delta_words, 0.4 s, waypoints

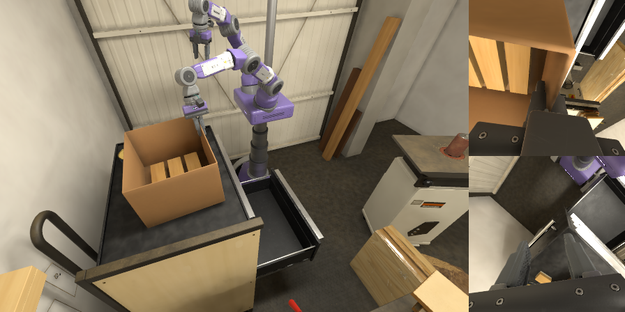R -177 341 1151, -9 99 10, 94 12 -32, 50. L -153 516 734, 17 94 -28, 94 -7 35, 8. Camera 1795, -2 66 75, 100 3 0

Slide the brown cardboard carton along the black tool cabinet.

R right 2 up 1 away 2 tipaway 0 L right 85 up 7 away 18 cw 5 tipright 1 close 8
